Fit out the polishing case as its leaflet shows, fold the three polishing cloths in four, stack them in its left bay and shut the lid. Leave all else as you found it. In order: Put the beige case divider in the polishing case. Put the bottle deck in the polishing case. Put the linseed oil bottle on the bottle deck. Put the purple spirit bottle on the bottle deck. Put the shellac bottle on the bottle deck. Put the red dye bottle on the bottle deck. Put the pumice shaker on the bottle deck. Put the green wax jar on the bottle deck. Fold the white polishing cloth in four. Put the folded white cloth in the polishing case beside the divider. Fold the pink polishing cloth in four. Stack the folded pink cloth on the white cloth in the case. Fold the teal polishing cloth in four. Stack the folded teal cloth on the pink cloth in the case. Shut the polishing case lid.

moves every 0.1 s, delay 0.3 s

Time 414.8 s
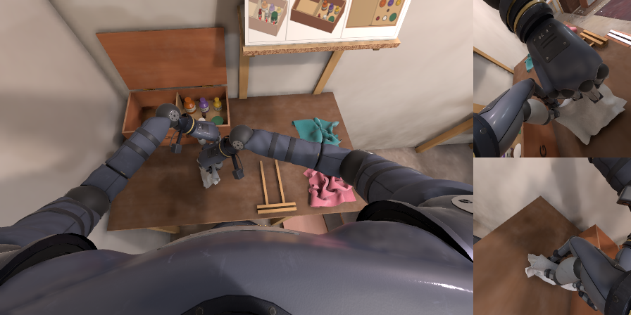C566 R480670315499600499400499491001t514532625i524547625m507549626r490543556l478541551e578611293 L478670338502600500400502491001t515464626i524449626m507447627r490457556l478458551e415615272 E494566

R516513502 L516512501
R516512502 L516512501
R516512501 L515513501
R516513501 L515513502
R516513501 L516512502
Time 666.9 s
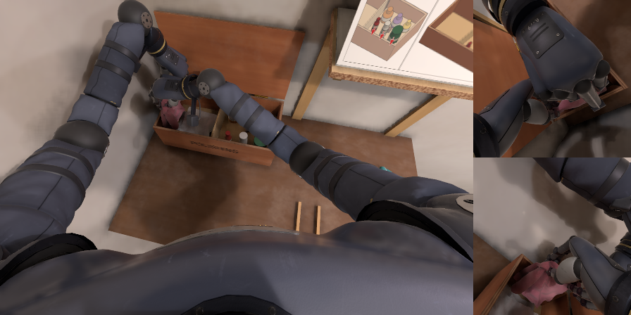C566 R441626355461589523410458510000t512539624i524552626m506556625r490543556l478542551e545610299 L446626377462589523409459509000t515464626i524448626m506449627r490457556l478458551e419591300 E494566

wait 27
R501503499 L501504500500501499500
R502507499500500499500 L502508499
R504512499499500498500 L504512499500500498500
R505515499499501497500 L505514499499500497500
R507516499499501496500 L507515499499501496500
R508515498499501496500 L508514498500501496500
R509512498499501495500 L509512498499501495500
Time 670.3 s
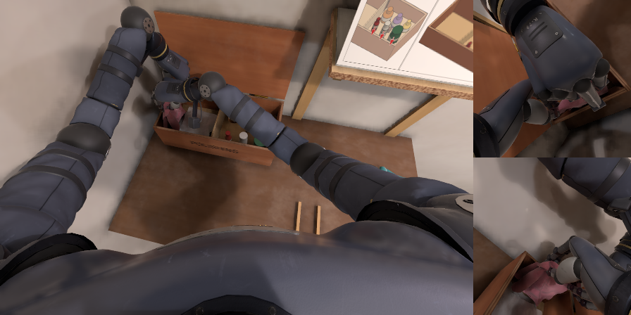C566 R443631354464590523409460511000t512539624i524552626m506556625r490543556l478542551e546611298 L447630377464591522408462510000t515464626i524448626m506449627r490457556l478458551e419593300 E494566

R510509497499501494500 L510510498499501495500
R511505498499501494500 L511507498499501494500
R511503498499501494500 L511504497499501494500
R510502498499501494500 L511502497499501494500
R510502497499501494500 L510502498499501494500
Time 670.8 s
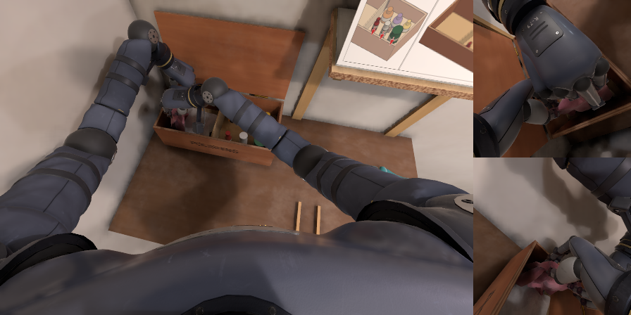C566 R448637353473594522406469513000t512539624i524552626m506556625r490543556l478542551e548612297 L452637376473594522405470512000t515464626i524448626m506449627r490457556l478458551e421596298 E494566

R510502497499501494500 L510502498499501494500
R510501498499501494500 L510502498499501494500
R510502498499501494500 L509503498499501495500
R509502498499501494500 L509502498499501495500
R509502498499501494500 L510502498499501494500
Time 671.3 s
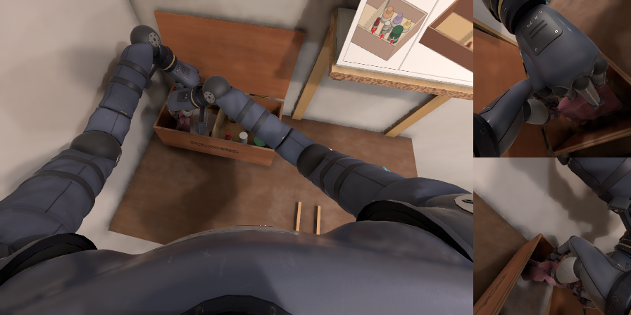C566 R454638352484597520403480516000t512539624i524552626m506556625r490543556l478542551e550611298 L458638375484597520403481514000t515464626i524448626m506449627r490457556l478458551e423597298 E494566

R509502498499501495500 L509502498499501494500
R508502498498500495500 L508502498499501495500
R506501498499500496500 L507502498500501496500
R505500498499501497500 L505502499500501496500
R503501498499501497500 L503501499
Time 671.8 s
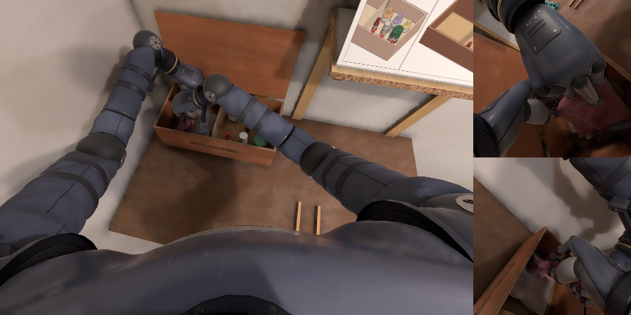C566 R459640351494598518402490517000t512539624i524552626m506556625r490543556l478542551e552610299 L463639374494598518402491516000t515464626i524448626m506449627r490457556l478458551e425598297 E494566

R502500500500500498500 L502500499500500499500
R500500500 L501500500
hold
hold
hold
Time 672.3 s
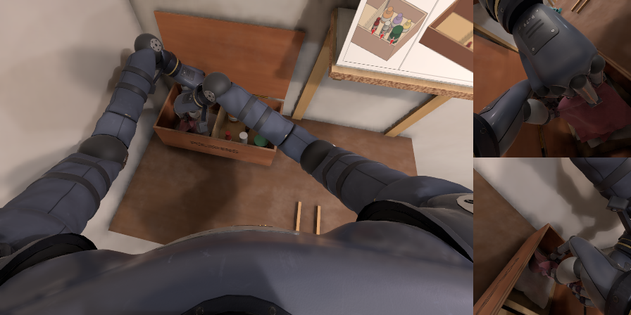C566 R461640351498598518402495518000t512539624i524552626m506556625r490543556l478542551e552610300 L465640373498598518402495517000t515463626i524448626m506449627r490457556l478458551e426599297 E494566

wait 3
R502502499500500499500 L502502499499500499500
R504504499500500498500 L504505499499500498500
R506508498499501497500 L506508498499501496500
R508510498499501496500 L507510498499501495500
R508511498499501495500 L508511498500501495500
R508511498499501495500 L508511498500501495500
R507512498499501495500 L508511498499501495500
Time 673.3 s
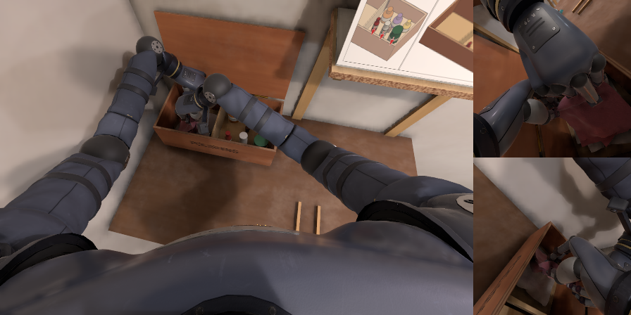C566 R463642350501599517402498519000t512539624i524552626m506556625r490543556l478542551e553610299 L467642373503599517402500518000t515463626i524448626m506449627r490457556l478458551e427600297 E494566

R507512498499501495500 L507512498499500495500t501484495
R506512498499501495500 L506512498499501495500
R505512498499501495500 L505512498499501495500
R503510498499500496500 L504511499500501496500
R503509499500500496500 L503510499500501497500
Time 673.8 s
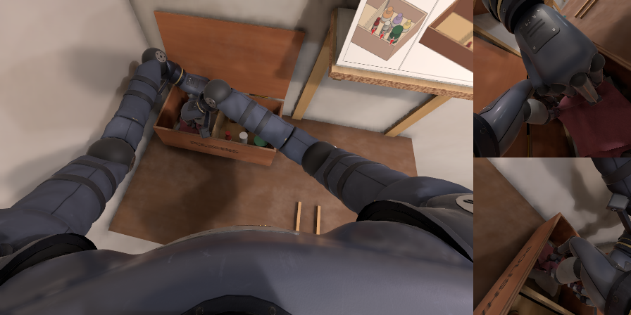C566 R467649349510598515402507520000t512539624i524552626m506556625r490543556l478542551e553611299 L472649372512598515402509519000t515463626i524448626m506449627r490457556l478458551e430601296 E494566

R503507499500500497500 L503507499499500497500
R502504499500501498500 L502504499
R501502499 L501502499500500499500
hold
hold
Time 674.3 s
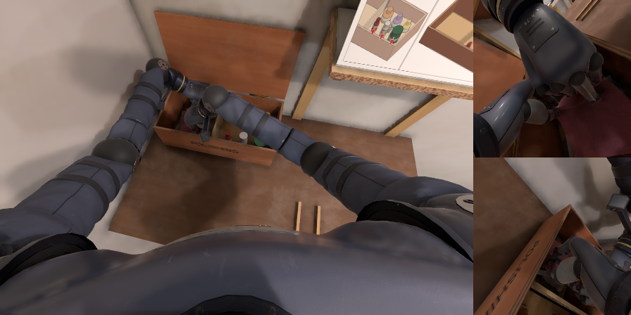C566 R469654348517598514403514521000t512539624i524552626m506556625r490543556l478542551e552611299 L474654371519597514403516520000t515463626i524448626m506449627r490457556l478458551e432601296 E494566

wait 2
Rt504507498i499496499m500498499r500500501 Lt501486496i499506498m500506496r500500501
R499499500t503500500i500503500m500503500r500499502l500500502 L499499501500500501500t500495497i499498499m500498497r500501502l500500502
R498499500t503492501i500512500m501508501r500499505l501499504 Lt500505499i500488501m500489498r500502505l501503505
R498499500500499501500t502489501i500516501m501509501r500498505l501498505 L499499500t500509499i500486500m499487499r500502508l501503506
Rt501489500i499512499r500499504 L498500500t500510500i500490499m500489500l501502506
R500500501t500495500i500505499m500503500 Li499497499m500495500r500501505
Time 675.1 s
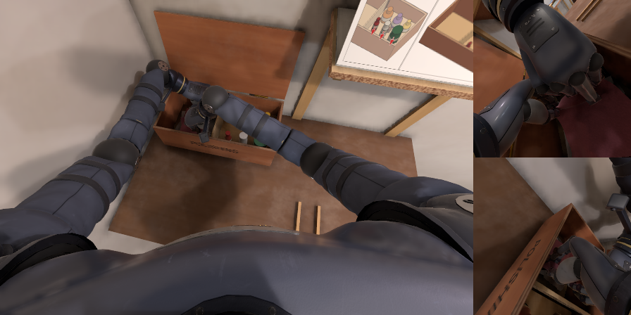C566 R469654348518597514403515522003t514538624i524554626m506558625r490543557l478542552e552611299 L474654371518597514403515520001t515462625i524446626m507446626r490458557l478458552e432601296 E494566

R499499501i500500499r500500502l500500502 L499499500t500502500r500500502
Rr500500502 L499499500500500501500
R498499500r500500502l500500502
R499500500500500501500r500500502 L499499500
Rl500499501
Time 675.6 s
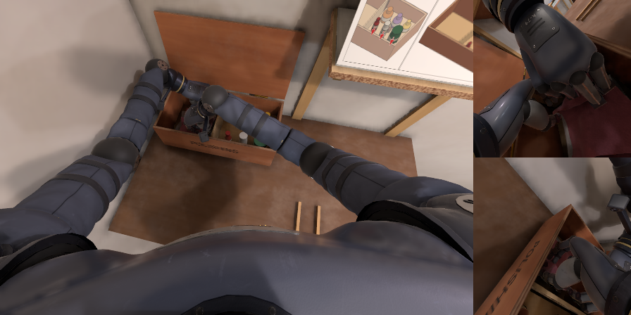C566 R468654348517598514403514521024t515527625i524567625m506566625r490541563l479540557e551611299 L473653371518597514403515520022t515472624i523435626m506434625r490460566l479461559e432601296 E494566

R500500500r500499501
Rr500499501 L500500500
hold
R500499500 L500499500
R500494500 L499495500
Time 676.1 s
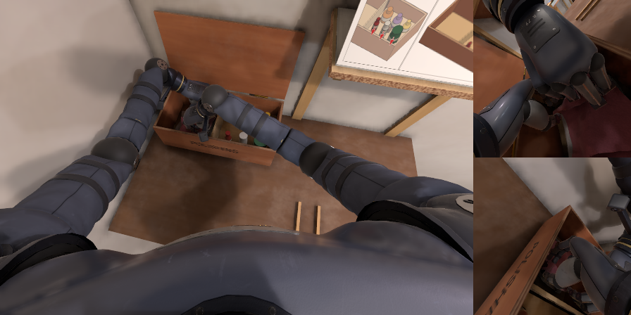C566 R468653348516598514403513521024t515527625i524566625m506566625r490540566l478539559e551611299 L473653371517597514403514520022t515472624i523435626m506434625r490460566l479461559e431601296 E494566

R499488500500500501500 L498489500501500501500
R497482500500500502500 L497482500501500503500
R495477500500500503500 L495477501500499504500
R494474500500499504500 L494474502499499504500
R494474500500499504500 L494474502500499504500
R495474501500499505500 L494474501500499504500
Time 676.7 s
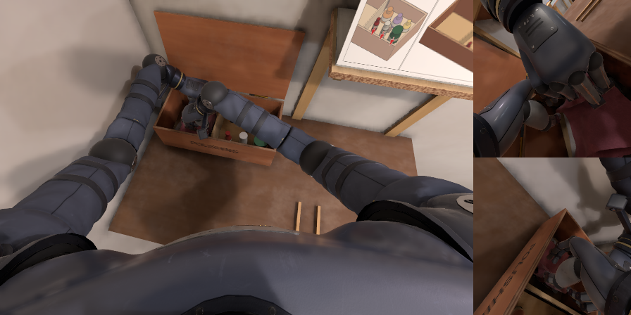C566 R467648349514598514403511521024t515527625i524566625m506566625r490540566l478539559e551610300 L472648371515598515403512520022t515472624i523435626m506434625r490460566l479461559e429601296 E494566

R494475501500499505500 L494475501500499505500
R495478500500500504500 L495478501500500504500
R495481499500500503500 L496482501500500503500e492492504
R496486500501499502500 L496486500500500502500e490492503
R497490500501499502500 L497490500500500502500e491493502
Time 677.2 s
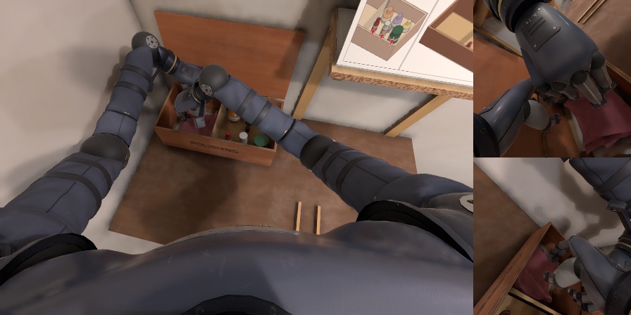C566 R463634349506599515402503519024t515527625i524566625m506566625r490540566l478539559e551607303 L468634372506599515402504518022t515472624i523435626m506434625r490460566l479461559e426598298 E494566

R499495500500500501500 L499494500
hold
hold
hold
hold
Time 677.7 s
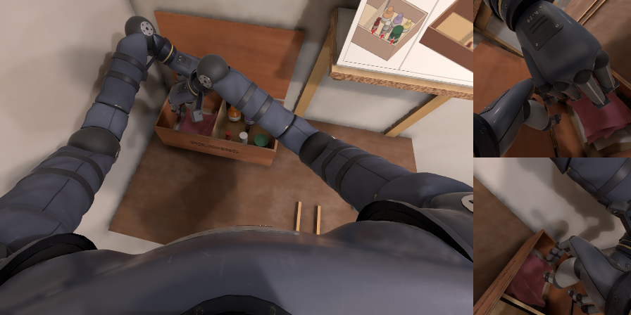C566 R462628349502599515402499519024t515527625i524566625m506566625r490540566l478539559e550606304 L466628372503599515402500518022t515472624i523435626m506434625r490460566l479461559e423595299 E494566

B496500496
B486500483
B472501465
L503497496 B460502449
R504497495 L505496495 B451503439
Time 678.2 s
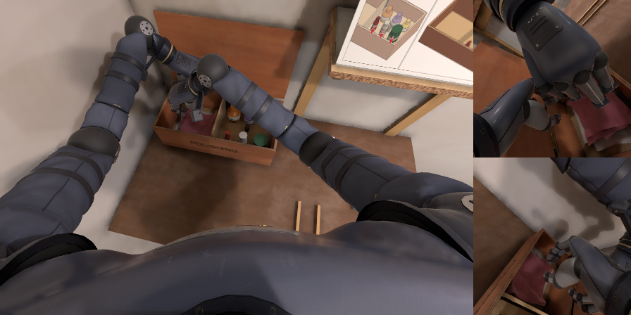C566 R462629348502599515402500519024t515527625i524566625m506566625r490540566l478539559e551606302 L467629372504599515402501518022t515472624i523435626m506434625r490460566l479461559e424595298 E494566

B447503435
R501499498 B449503438
B456502446
B466501460
B480501477
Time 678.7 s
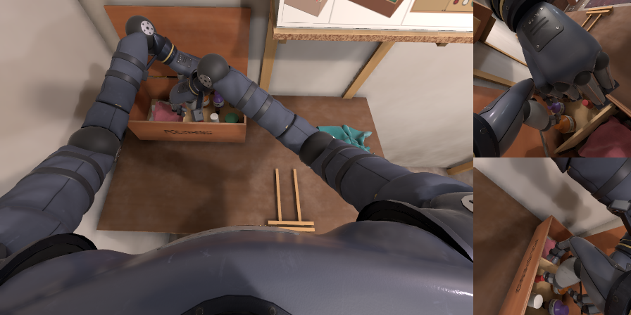C565 R462628349502599515402499519024t515527625i524566625m506566625r490540566l478539559e549607305 L466628373503599515402500518022t515472624i523435626m506434625r490460566l479461559e422595300 E494566

R498501502 L498502502
R497502503 L497502503
hold
hold
hold
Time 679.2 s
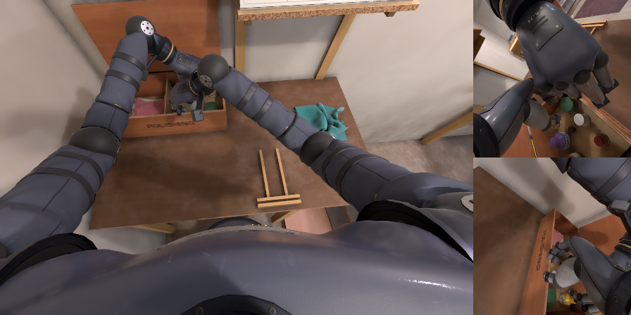C566 R462628349502599515402499519024t515527625i524566625m506566625r490540566l478539559e550607304 L466628373503599515402500518022t515472624i523435626m506434625r490460566l479461559e423595300 E494566

hold
hold
hold
hold
hold
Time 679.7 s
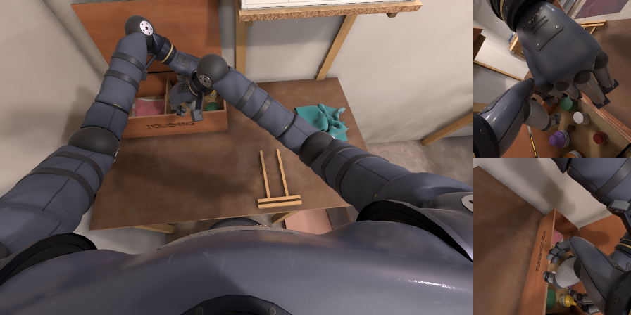C566 R462628349502599515402499519024t515527625i524566625m506566625r490540566l478539559e550606304 L466628373503599515402500518022t515472624i523435626m506434625r490460566l479461559e423595300 E494566

R507499498499500500500t500493500i500507500m500508500 L500498499497498499500t500507500i500492500m500493500
R514499497498500501500t500492500i500508500 L499497499493495499500t500509500i500491500m500491500
R521500497497501502500 L497495498491491498500e497495503
R527500496496501502500e527501499 L497495497490487498500e490496499
R530500495495500502500e534497502 L497495493492484498500
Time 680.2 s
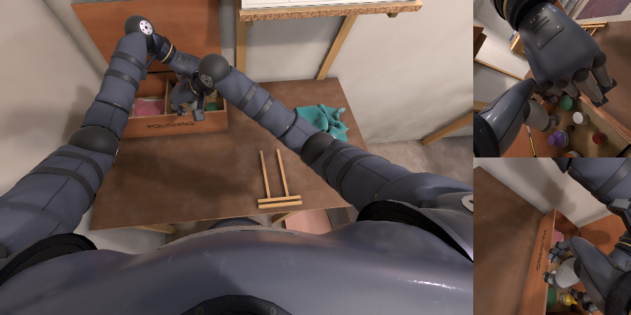C566 R465628348502599514402499519035t515522625i524572625m506572625r490540566l478539559e553607303 L466628372504599511401502515034t515477624i523429626m506429625r490460566l479461559e423594300 E494566

R530500495495500502500e532498499 L498496490496482498500
R530500495495501502500 L498498489499481499500
R529500496495501502500 L498498489500481500500
R530501499496501501500 L498498488500481500500
R530502501497501501500 L499498488500482500500
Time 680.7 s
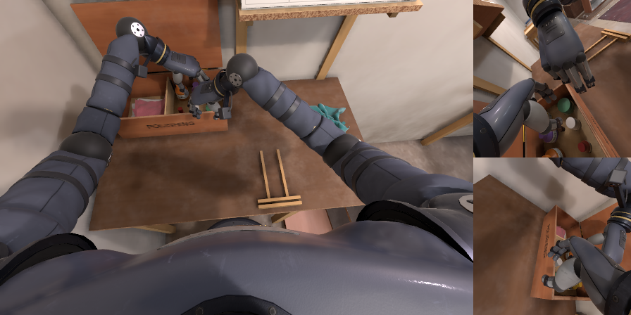C566 R480628345498600506402497520040t515519625i524574625m506574625r490540566l478539559e568607301 L465626368506600501401506485040t515481624i523426626m506425625r490460566l479461559e417598294 E494566

R530502502498502501500 L500498489499482500500
R530502504 L501498489499481500500
R529503506499502500500 L504500489500481500500
R529503507499503500500 L506501489500481500500
R529503508 L508502489500481500500
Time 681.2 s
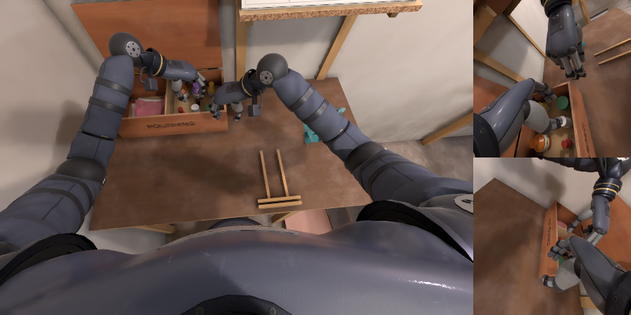C566 R496629346496600501403496523040t515519625i524574625m506574625r490540566l478539559e581607297 L464625362505600502413506452040t515481624i523426626m506425625r490460566l479461559e413606284 E494566

R528504509500502500500 L510503489500481500500
R528504510500503500500 L511503489500481500500
R528504510500504499500 L511503489500481500500
R527505511500504499500 L511502489500481500500
R526506513500504500500 L511503490499481501500
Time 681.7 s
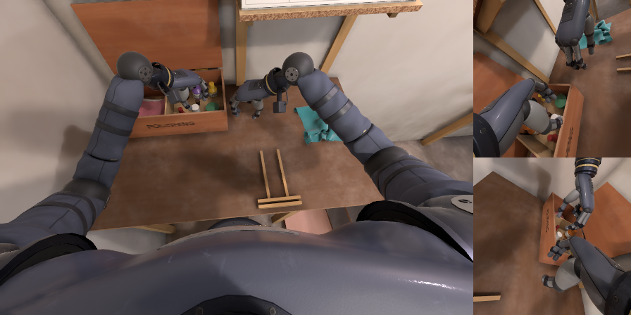C566 R511631350496600501404496528040t515519625i524574625m506574625r490540566l478539559e591606293 L469626356504600504435506424040t515481624i523426626m506425625r490460566l479461559e415613275 E494566

R526506514500505500500 L514504490499481501500
R525506515500505500500 L518505490499481500500
R525507516500505500500 L523506491500482500500e520506498
R523506516500504500500 L527507492499482501500e514501506
R519506515500504500500 L525507494499484501500e511498510
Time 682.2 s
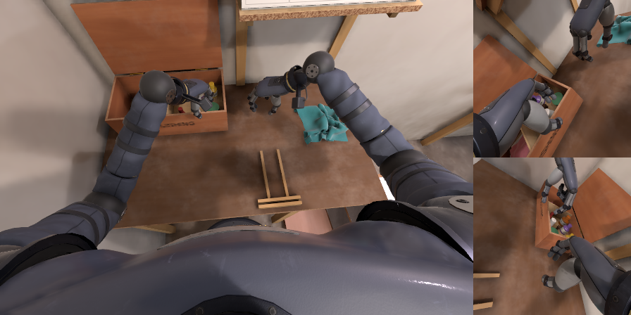C566 R525634357496600501407496536040t515519625i524574625m506574625r490540566l478539559e598603290 L476628351503600504466505406040t515481624i523426626m506425625r490460566l479461559e424619270 E494566

R516505515 L521506495499486500500e510497510
R512504512500502499500 L516504496500489500500e508497508
R508502508500502500500 L511503496500492500500e507498506
R504501504 L506502498e504499504
hold
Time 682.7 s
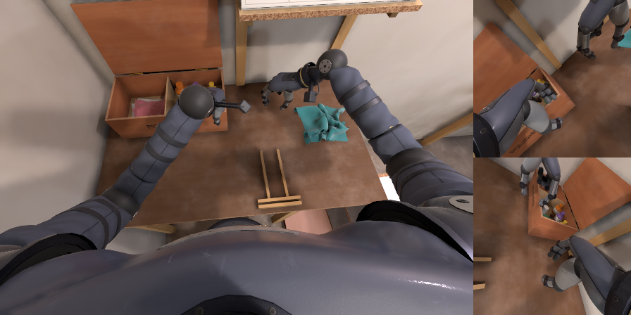C566 R535637365496600501409496541040t515519625i524574625m506574625r490540566l478539559e599602290 L487631348501600504493504400040t515481624i523426626m506425625r490460566l479461559e430619274 E494566

hold
hold
B500500497
L500500499 B500500487
B500500471
R501500499 L502500500 B500500456
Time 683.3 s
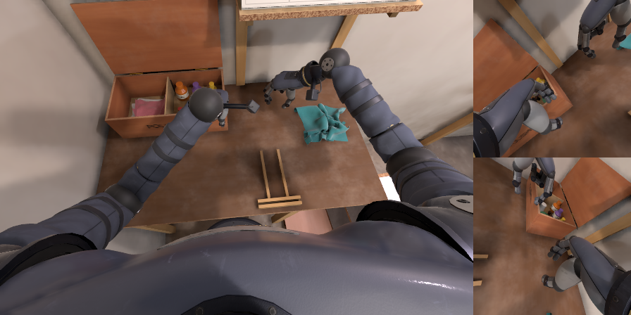C566 R536637366496600501409496542040t515519625i524574625m506574625r490540566l478539559e599602290 L489631347501600504497504400040t515481624i523426626m506425625r490460566l479461559e431618275 E494566

R502500499500501500500 B500500444
B500500436
R501500499 L501499499 B500500430
R501500499 B501500427
B501500428
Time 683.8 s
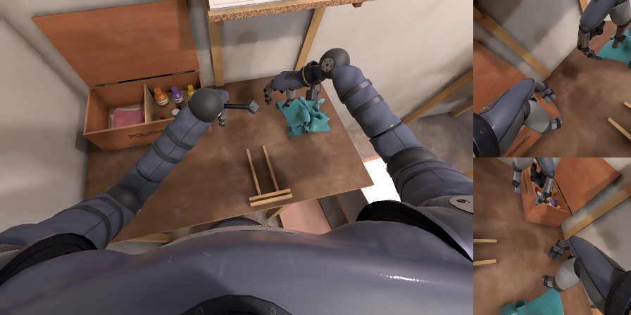C566 R536637366496600501410496543040t515519625i524574625m506574625r490540566l478539559e599602290 L489631347501600504496504400040t515481624i523426626m506425625r490460566l479461559e431618274 E494566

B501500432
B500500439
R499499500 B501500449
R498499500 B501500462
B501500476
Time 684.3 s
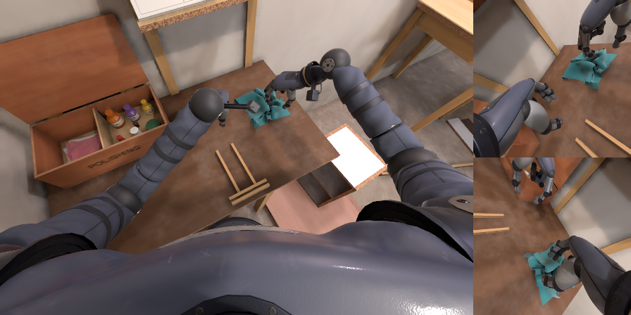C566 R537638366496600501410496543040t515519625i524574625m506574625r490540566l478539559e600602290 L489631347501600504496504400040t515481624i523426626m506425625r490460566l479461559e431618274 E494566

L498501501
R498500500 L498500500
hold
hold
L500500500
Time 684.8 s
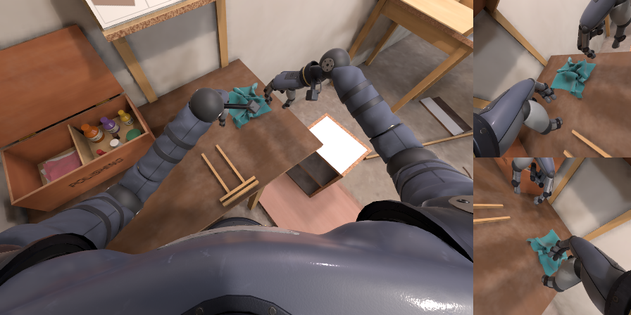C566 R536637366496600501410496543040t515519625i524574625m506574625r490540566l478539559e599602290 L489631347501600504496504400040t515481624i523426626m506425625r490460566l479461559e431618275 E494566

hold
hold
Rt500502500m500499500 L500500500t500498500i500501500m500501500
R500503503500499500500t500503499 L502502502500502500500t500496500i500502500e496498503
R500506506t501507499i500498500m500497499r500500499l501500499 L504505504500505500500t500492499i500504499m500503499r500500499l500500499e492495506
R500510510500498500500t500501500i500501500m500499500r500500501l501500500 L505509507500507500500t500498500i500501500m500501500r500500501l500500501e489493509
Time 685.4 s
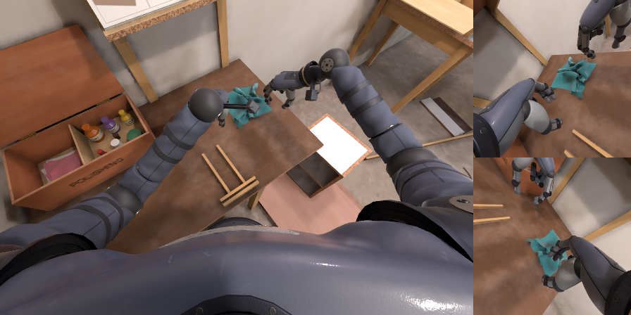C566 R536637366496600501410496543040t515519625i524574625m507574625r490540566l478539559e599602290 L489631347501600504496504400040t515481624i523426626m506425625r490460566l479461559e431618275 E494566

R501512513500497500500t500503500i500498500m500498500r500500499 L507512509500509500500t500496499i500503499m500503499r500500499l500500499e491493508
R501513514500497500500t500499500i500497500r500500501l500500501 L508513510500510500500t500503500i501500500m500501500r500500501l500500501
R501513514500497499500t500502500i500499500r500500499 L509512510500510499500
R501514513500497499500t500506499i500497500m500497499r500500498l500500498 L509512510500510499500i500499501m500500501
R501513514500497500500t499500500i500499500m500499500r499500500l501500500 L508512510500511500500
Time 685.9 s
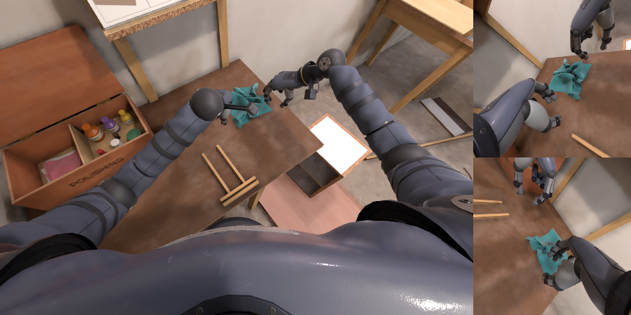C566 R536642371496600501408496540033t515524624i524573625m506571625r490540566l479539559e595602294 L492636350501600503485504401030t515475624i523430625m506429624r490460565l478461559e427615278 E494566

R499514514500497500500t500497500r500500501l500500501 L508512510500511500500
R499514513500497500500t500496501l500500501 L508512510500510500500
R497514512500497499500m500501500 L508512509500510500500
R496513513501498499500 L508513509500510500500
R495514512501498499500 L508515510500510499500
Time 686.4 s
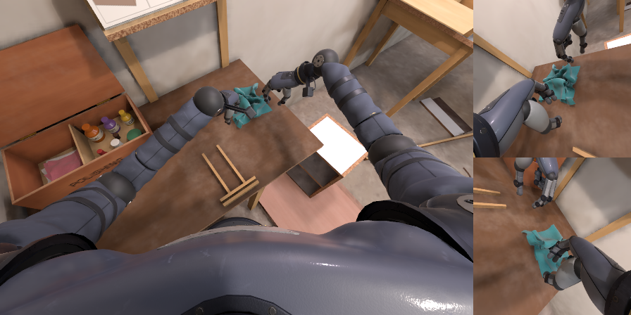C566 R536650379496600500406497534031t515524624i524570625m506570625r490540566l479539560e588601300 L497642356501600503466503406034t515478624i524429626m506429625r490460566l478461560e428613282 E494566

R495515511 L508519511500510499500
R494516509500499500500 L508522512500510500500
R495516508500499500500 L508523511500510500500
R496517505500499499500 L507525509500509500500
R497518503 L505527507500506500500
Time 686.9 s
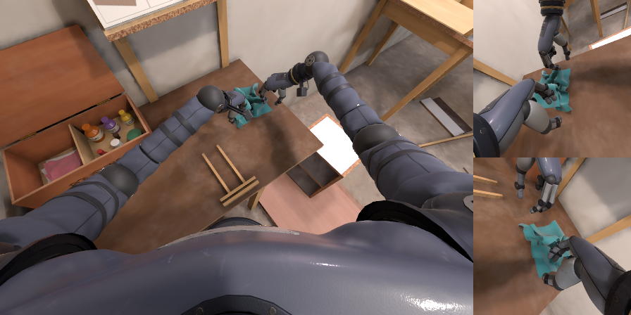C566 R534657385497600500405498531032t515523624i524570625m506571625r490540566l479539559e579599306 L501651362502600502449503414034t515478624i524429626m506429625r490460566l478461560e430611286 E494566

R498517501 L503525504500503500500
R499514500 L501521501
R499510500 L500516500
R499507500 L500512499
hold
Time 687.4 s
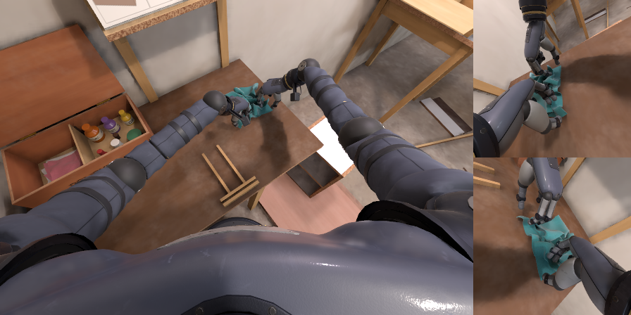C566 R533667387498600500405498530032t515523624i524570625m506571625r490540566l479539559e572599309 L504664365502600501439502421034t515478624i524429626m506429625r490460566l478461560e435610287 E494566

L500502500
hold
hold
Rm500500501
Rt499500500
hold
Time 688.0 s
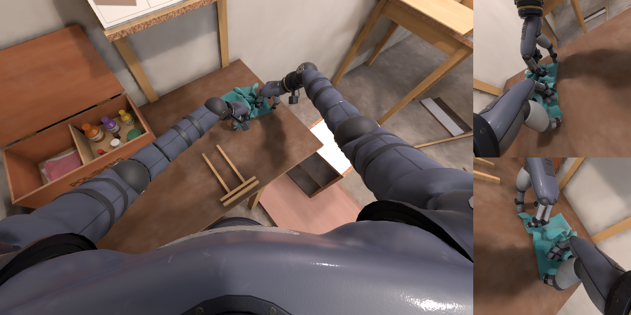C566 R532669387498600500405498530032t515523625i524570625m506570625r490540566l479539559e571599310 L504669365502600501439502421034t515478624i524429626m506429625r490460566l478461560e436611287 E494566

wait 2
Rt500506500i500496500m500495500 Lt500496501i500506500m500505500
hold
Ri500496500m500494500 Lt500496500i500506500m500505500
Rt500505500i500496500m500494500 Lt500494500i500506500m500505500
Rt500505500i500496500m500495500 Li500506500m500505500
Ri500496500m500494500 Lt500495500i500507500m500505500
Rt500505500i500496500m500495500 Lt500495500i500507500m500505500
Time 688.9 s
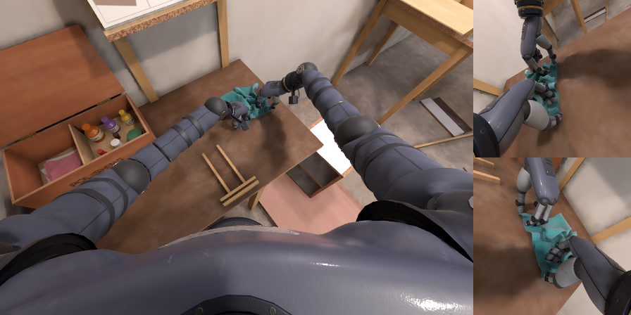C566 R532669387498600500405498530020t515529625i524565625m506563626r490540566l479539559e571599310 L504669365502600501439502421022t515473625i524436626m506435625r490460566l478461560e436611287 E494566

Rt500505500i500496500m500495500 Lt500495500i500507500m500505500
Rt500505500i500496500m500495500 Lt500495500i500507500m500506500
Rt500505500i500496500m500495500 Lt500494500i500508499m500506500
Rt500505500i500496500m500495500 Lt499494499i500507498m500506499
Rt500506500i500496501m500494500 Lt499492499m500507499
